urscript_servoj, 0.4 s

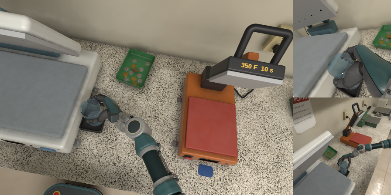R joints 29 73 -52 108 137 -27 -8, 462 -146 123, -17 85 -51, 98 20 1, 64, tips 15 9 124, 21 87 126, 4 89 126, -12 89 122, -27 86 110. Torso joints 739. Camera 217 -351 798, 45 1 -89, 17 -98 7
servoj([0.5005, 1.2727, -0.9151, 1.8892, 2.3876, -0.4742, -0.1470])
rq_move(85)
set_thumb([0.015, 0.009, 0.124])
set_index([0.021, 0.087, 0.126])
set_middle([0.004, 0.089, 0.126])
set_ring([-0.012, 0.089, 0.122])
set_little([-0.027, 0.086, 0.110])
set_torso([0.739])

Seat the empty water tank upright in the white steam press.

servoj([0.5072, 1.2695, -0.9268, 1.8994, 2.3689, -0.4634, -0.1279])
rq_move(125)
set_thumb([0.015, 0.029, 0.122])
set_index([0.021, 0.075, 0.125])
set_middle([0.004, 0.082, 0.125])
set_ring([-0.012, 0.087, 0.122])
